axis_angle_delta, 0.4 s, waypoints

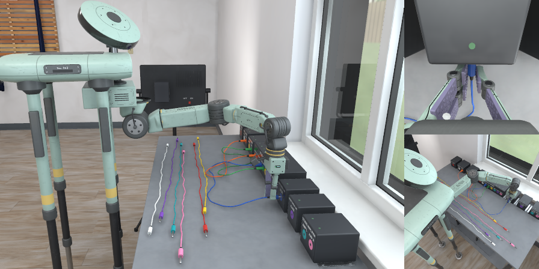R 664 -440 54, -1 0 -100, -18 -98 0, 13. Base. Camera 155 -1431 597, 24 93 -29, 97 -25 0

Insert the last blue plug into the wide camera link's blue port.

position: 1.8 -0.4 -0.1; rotation: -0.47 -0.88 0.03 0.7; gripper: 0.0
base: 0.0 0.0 0.0
